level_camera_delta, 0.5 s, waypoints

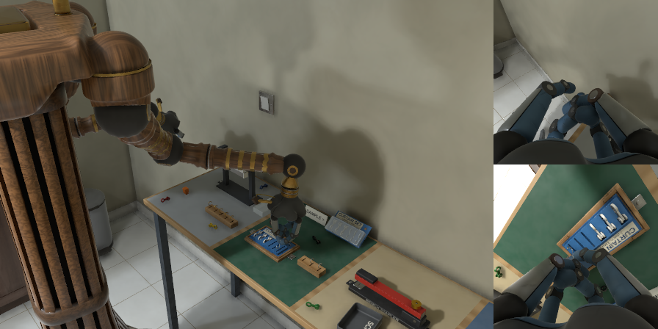R 105 1001 1288, -12 99 -9, 73 15 66, 0, tips 0 20 148, 6 0 176, 0 -23 110, -6 0 175. L -340 884 1942, 25 67 70, 51 -71 49, 0, tips 0 -20 147, 15 0 179, 0 24 107, -15 0 179. Base. Camera 1059, -1 48 88, 100 2 0

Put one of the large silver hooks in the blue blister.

R500513500497500506501t500507492i498499498m500497503r504500498 L500500500500500500501t500494493i500500500m500501505r500500499 B500500500
